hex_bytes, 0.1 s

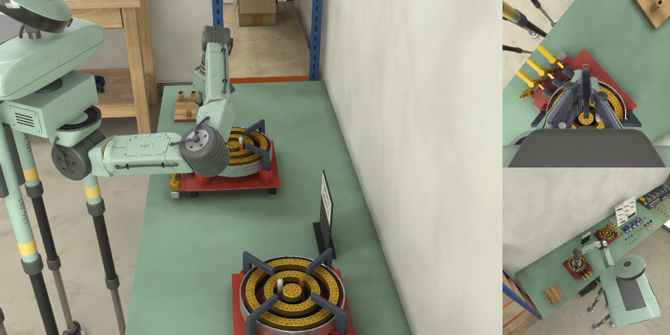R -145 839 1548, -18 97 16, 67 0 74, 9. Base. Camera 1005, -1 56 83, 100 1 0

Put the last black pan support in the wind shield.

7FB7FE81B800800800FFF800800800
